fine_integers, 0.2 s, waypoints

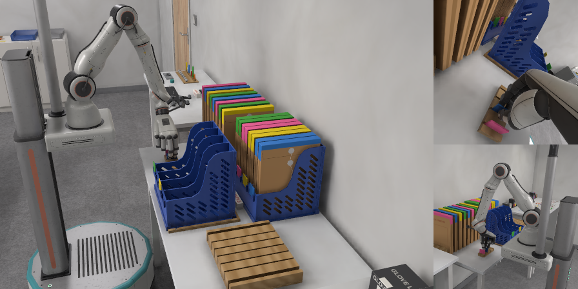R 446 -46 53, 1 -1 -100, -2 -100 1, 0, tips 21 55 176, 33 76 177, 9 75 178, -14 57 89, -30 57 79. Base. Camera 111 -1868 958, 27 87 -42, 96 -30 0
44572,-4592,5303,31346,-350,116,0,2118,5520,17638,3291,7579,17700,889,7523,17821,-1371,5723,8876,-2988,5660,7931,0,0,0

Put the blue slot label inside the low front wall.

44584,-4608,5310,31345,-369,124,15,2281,7031,17125,3179,7071,17499,805,6672,17425,-1370,5773,8472,-2938,5759,7632,22,-21,1
